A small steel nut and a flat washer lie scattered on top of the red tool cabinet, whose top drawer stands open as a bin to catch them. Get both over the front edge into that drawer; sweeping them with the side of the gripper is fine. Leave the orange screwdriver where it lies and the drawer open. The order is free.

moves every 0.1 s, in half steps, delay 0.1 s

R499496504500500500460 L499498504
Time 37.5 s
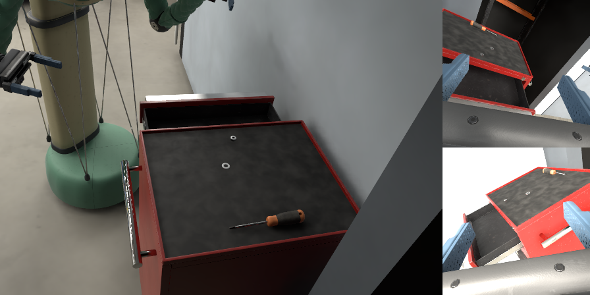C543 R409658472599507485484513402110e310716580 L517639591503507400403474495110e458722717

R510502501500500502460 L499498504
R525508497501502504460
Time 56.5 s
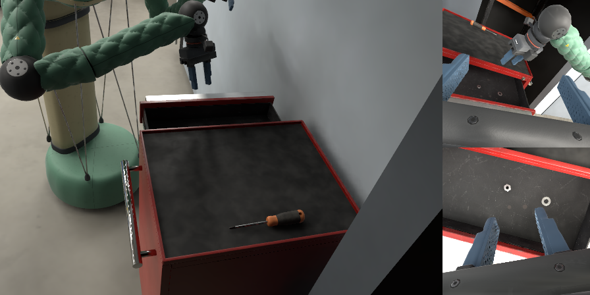C543 R511679515523594474425500434046e392656469 L517640591503507400404474495110e458722717

hold
hold
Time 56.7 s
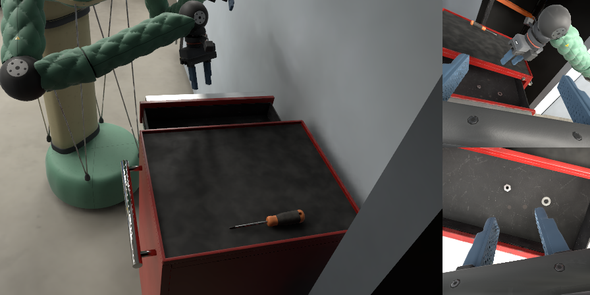C543 R511679515523594474424500434046e392656469 L517640591503507400404474495110e458722718

hold
hold
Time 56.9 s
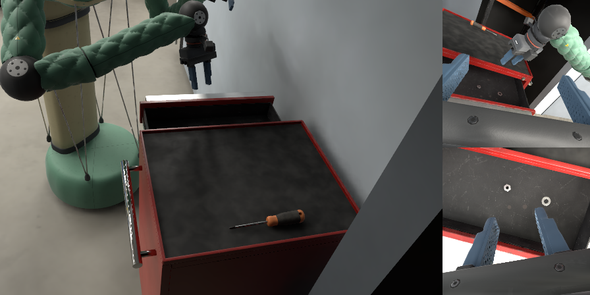C543 R511679515523594474424500434046e392656469 L517640591503507400404474495110e458722718

hold
hold
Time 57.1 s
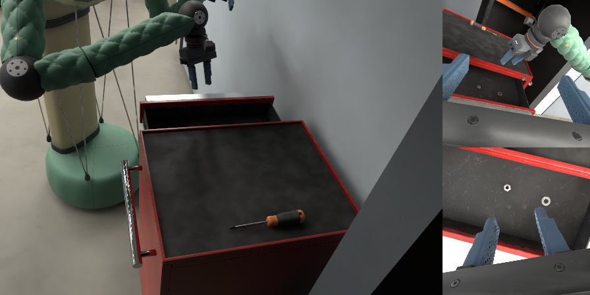C543 R511679515523594474424500435046e392656469 L517640591503507400404474495110e458722718

hold
hold
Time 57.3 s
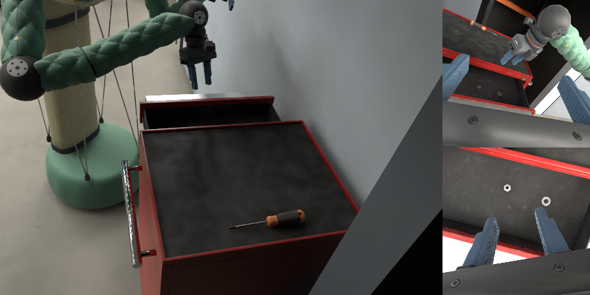C543 R511679515523594474424500435046e392656469 L517640591503507400404474495110e458722718

done
